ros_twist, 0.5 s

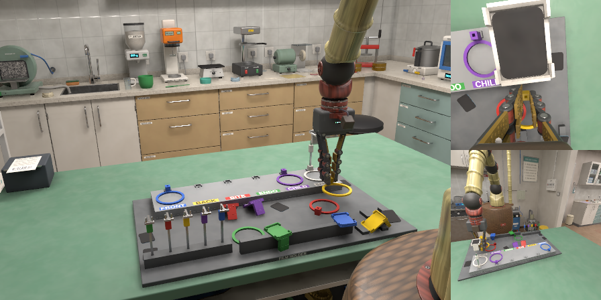R 598 -268 70, 0 0 -100, -29 -96 0, 12. Base. Camera -114 394 483, 84 -42 -34, -46 -89 -3

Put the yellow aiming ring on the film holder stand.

twist: {linear: {x: 0.125, y: 0.203, z: 0.039}, angular: {x: 0.00, y: 0.00, z: 0.05}}
gripper: {position: 0.009}
cmd_vel: {linear: {x: 0.000, y: 0.000}, angular: {z: 0.000}}
